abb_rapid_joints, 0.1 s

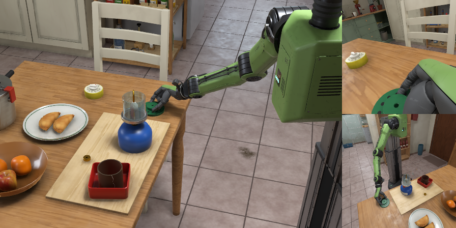R joints -2 43 42 0 115, 416 -640 23, 70 11 -70, 15 -99 0, 27, tips 16 17 124, 15 75 125, 6 44 73, -10 40 64. Torso joints 788. Base. Camera 483 984 1086, -7 -82 -56, -100 8 1
MoveAbsJ [-2.0,43.2,42.2,-0.1,115.2], vmax, fine, tool0;
g_MoveTo 27.3;
Set_thumb [15.9,17.2,124.2];
Set_index [15.4,75.5,125.0];
Set_middle [6.1,43.7,72.6];
Set_ring [-10.0,40.4,64.2];
Set_torso [788.5];
Set_base [0.0,0.0,0.0];

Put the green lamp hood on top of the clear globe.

MoveAbsJ [-1.8,43.2,42.0,-0.1,115.1], vmax, fine, tool0;
g_MoveTo 10.9;
Set_thumb [15.9,33.9,121.2];
Set_index [16.4,59.5,122.1];
Set_middle [6.1,43.7,69.7];
Set_ring [-10.0,40.4,61.3];
Set_base [0.2,0.0,0.0];
